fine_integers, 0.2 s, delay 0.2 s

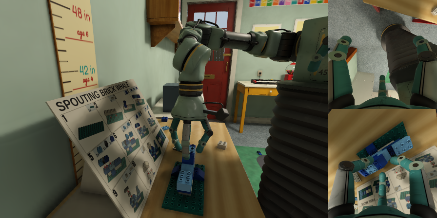R 560 -119 103, 2 4 -100, 98 -21 1, 45, tips 0 -31 146, 26 15 146, -27 16 146. L 345 114 325, 0 0 -100, 10 -100 0, 142, tips 0 82 147, 71 -41 147, -71 -41 147. Base. Camera 806 230 334, -43 -86 -27, -90 44 0
55952,-11918,10310,-24273,-19648,-705,4496,0,-3113,14637,2560,1457,14562,-2658,1568,14628,34540,11380,32521,31356,1547,-24,14210,0,8201,14657,7110,-4102,14653,-7107,-4104,14654,0,0,0

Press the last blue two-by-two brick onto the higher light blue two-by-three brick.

52817,-21207,12160,-27508,-14736,-489,4549,0,-3154,14636,2668,1490,14608,-2649,1556,14634,34519,11345,32523,31344,1543,-32,14210,0,8202,14656,7111,-4103,14652,-7110,-4105,14652,-5,12,0
